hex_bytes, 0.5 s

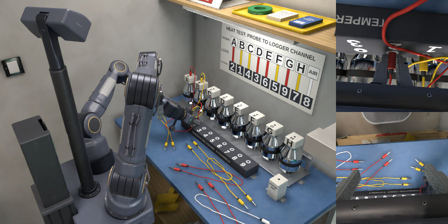R -96 684 1091, 0 100 0, -55 0 83, 110. L 110 960 1406, 65 64 42, -54 -1 84, 13. Base. Camera 1030, -3 54 84, 100 5 0

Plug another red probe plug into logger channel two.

7F680480380080080000077680A5C67FB7BE801C53800800800
